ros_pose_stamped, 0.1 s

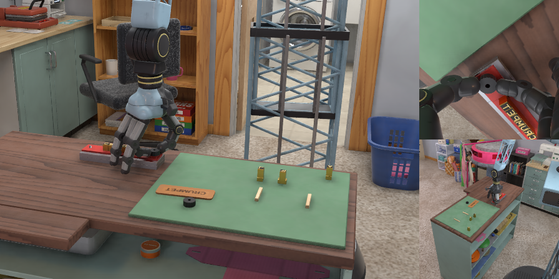R 564 -386 832, -1 4 -100, 65 -76 -3, 20, tips 0 -24 157, 30 95 177, 0 19 159, -30 94 176. Camera 1850 -148 1359, -93 -7 -35, -9 100 3
pose: {position: {x: 0.5641, y: -0.3859, z: 0.8316}, orientation: {x: -0.938, y: -0.345, z: -0.001, w: 0.018}}
gripper: {position: 0.0197}
thumb: {thumb_x: 0.0000, thumb_y: -0.0242, thumb_z: 0.1574}
index: {index_x: 0.0303, index_y: 0.0948, index_z: 0.1766}
middle: {middle_x: 0.0000, middle_y: 0.0188, middle_z: 0.1588}
ring: {ring_x: -0.0303, ring_y: 0.0945, ring_z: 0.1762}

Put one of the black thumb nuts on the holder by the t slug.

pose: {position: {x: 0.5648, y: -0.3878, z: 0.8312}, orientation: {x: -0.938, y: -0.347, z: -0.002, w: 0.018}}
gripper: {position: 0.0184}
thumb: {thumb_x: 0.0000, thumb_y: -0.0243, thumb_z: 0.1574}
index: {index_x: 0.0303, index_y: 0.0947, index_z: 0.1767}
ring: {ring_x: -0.0303, ring_y: 0.0942, ring_z: 0.1763}
